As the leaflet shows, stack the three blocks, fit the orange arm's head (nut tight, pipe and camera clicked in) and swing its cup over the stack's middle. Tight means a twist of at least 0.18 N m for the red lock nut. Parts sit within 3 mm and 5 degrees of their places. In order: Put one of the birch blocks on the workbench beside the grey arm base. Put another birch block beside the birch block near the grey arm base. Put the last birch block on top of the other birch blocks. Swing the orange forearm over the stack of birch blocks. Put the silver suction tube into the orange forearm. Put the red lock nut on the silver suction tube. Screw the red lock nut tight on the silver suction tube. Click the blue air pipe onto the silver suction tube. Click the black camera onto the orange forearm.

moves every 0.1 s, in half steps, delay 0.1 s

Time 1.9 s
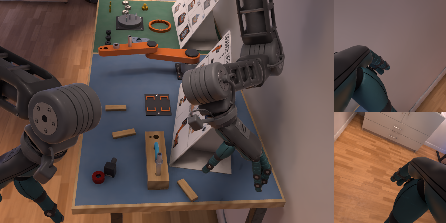C541 R452634336510599487402512513096t515488623i521606624m504606625r487607622e405580398 L548653377491599492404494528096t515512623i521394624m504394625r487393622e576630462

hold
Rm500498500
Ri498500500m500481499r500489501
Ri496500500m500456485r500458494
Ri495500500m502446462r502437467
Rm502461457r503452448
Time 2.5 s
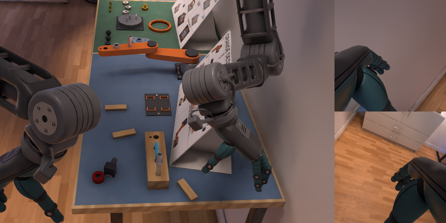C541 R452634336510599487402512513085t515488623i518605624m504570616r487574619e405580398 L548653377491599492404494528096t515512623i521394624m504394625r487393622e576630462

Ri498500500m502484471r502481459
Rr501497481
Rm500499494r500499493
Rt500501500i500499500m500500495r500500495
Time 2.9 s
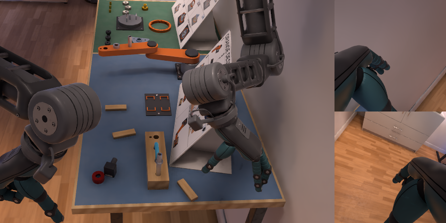C541 R452634336510599487402512513071t515488623i515605624m506543578r490540570e405580398 L548653377491599492404494528096t515512623i521394624m504394625r487393622e576630462

R501500518500508500500t500512501i500489501e496496500 L509484483497500499500
R505502544500520500500t500515501i500487501e488488500 L521462457490500499500
R506504564500530500500t500514501i500485501e483478499 L531442435486500499500
R506506573500534500500t500513500i500486500e482472497 L535434426486500499500
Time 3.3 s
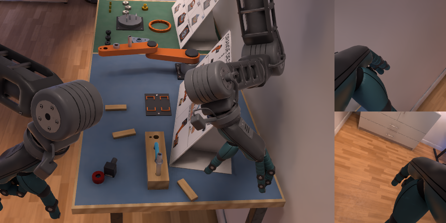C541 R453635344508599486404512525050t515502624i515591625m506543574r490540566e403578398 L551647369491599486404496528096t515512623i521394624m504394625r487393622e577628457

R507504578500536500500t500513500i500487500e483476499 L535430423485500498500
R508504579500538500500t500508500i500494500r500500499e484480500 L535430423485500498500
R508504579502538499500t501522497i501481497m500500497r500500497e486478499 L533436431485500498500
R506506580502538499500t500504500i500494500m500501500r501500500e486476499 L528446441486500499500
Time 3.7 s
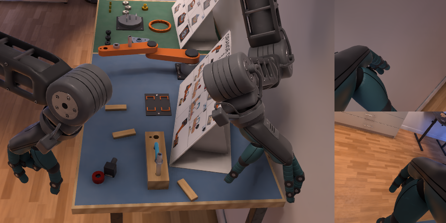C541 R454636358505599484412512546031t515515624i515579625m506543574r490540566e400573398 L557634355492597477404499529096t515512623i521394624m504394625r487393622e578623446

R507506578503536501500t501518497i502482497m500500498r500500499e486472499 L519466461
R507504575503534501500t499491501i499509501m500500502r500500502e492472498 L508484481
R506502552502524499500e495478499
R501502525502512499500e497488499
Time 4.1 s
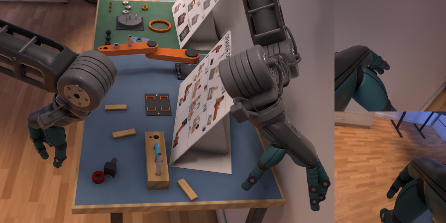C541 R456637374501599483426512567024t515520624i515574625m506543574r490540566e397568398 L560628348493596473404501529096t515512623i521394624m504394625r487393622e578620443

R500500507t500496500
R500500500
R500498500500500500500
R500502500
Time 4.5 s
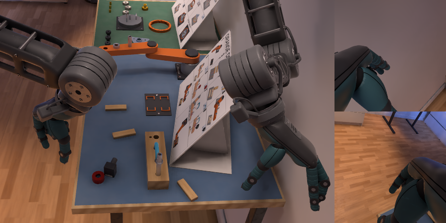C541 R456637375501599484427512568030t515516624i515578625m506543574r490540566e397568398 L560628348493596472404501528096t515512623i521394624m504394625r487393622e578621443

R504506502501502497500
R507514508
R509522515503504493500
R512532523504506491500
